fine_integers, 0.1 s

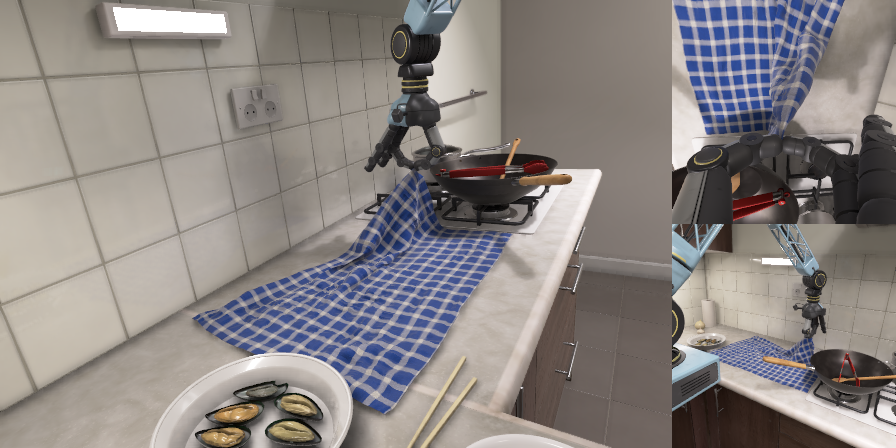R 704 -201 177, 9 -1 -100, 99 -9 9, 0, tips 0 -13 158, 30 108 170, 0 6 160, -30 106 172. Camera 310 746 390, 53 -79 -31, -84 -52 -12
70442,-20066,17653,22669,20741,831,0,0,-1311,15767,3034,10849,17000,0,569,15991,-3034,10611,17156

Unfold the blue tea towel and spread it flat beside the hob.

70935,-19547,13855,22511,19954,1619,0,0,-642,15434,3034,10873,16984,0,-534,15289,-3034,10817,17014
